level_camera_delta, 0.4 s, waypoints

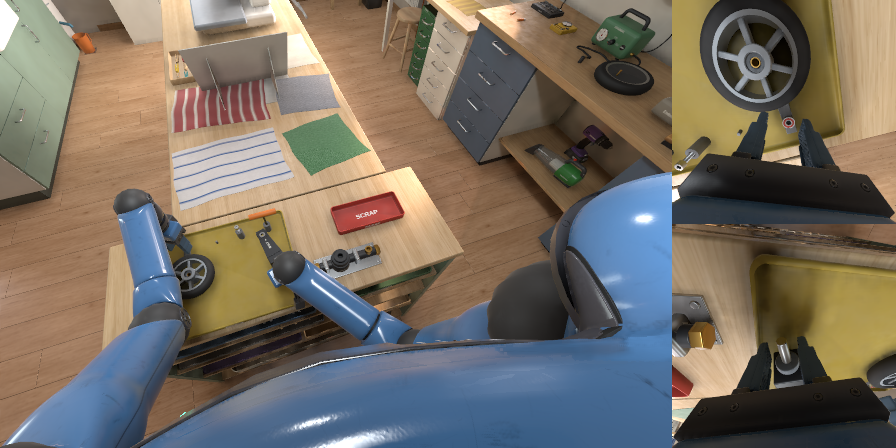R -150 798 309, -21 93 31, -83 0 -56, 38. L -473 770 380, 0 100 0, -98 0 18, 44. Base. Camera 840, 0 86 51, 100 0 0

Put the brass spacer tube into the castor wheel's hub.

R498506502500501500462 L492498518500475500500 B500500500
